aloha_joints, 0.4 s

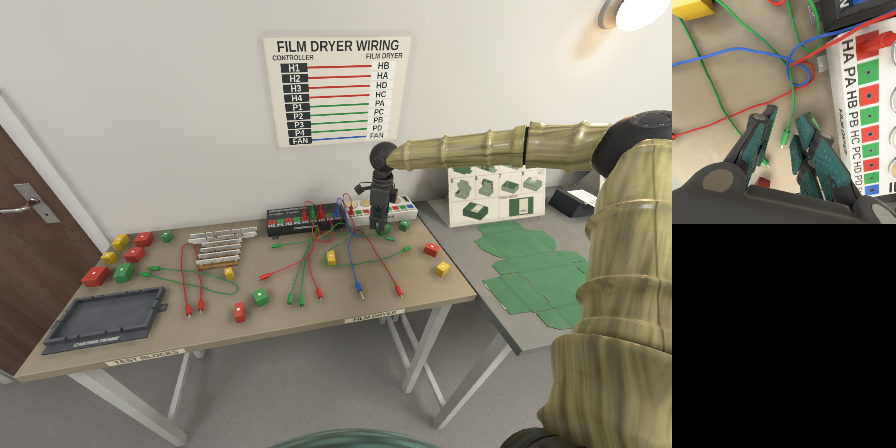R joints 121 52 49 100 106 73 -14, 751 -365 82, -2 -2 -100, 79 -61 0, 29. Torso joints 599. Base. Head -17 38. Camera 133 -26 610, 75 -23 -62, -29 -96 0
[2.118, 0.916, 0.847, 1.749, 1.848, 1.282, -0.237, 0.26, 0.599, 0.000, 0.000, 0.000, -0.294, 0.662]

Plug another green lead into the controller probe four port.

[2.095, 0.931, 0.833, 1.745, 1.826, 1.257, -0.278, 0.26, 0.599, 0.000, 0.000, 0.000, -0.294, 0.662]
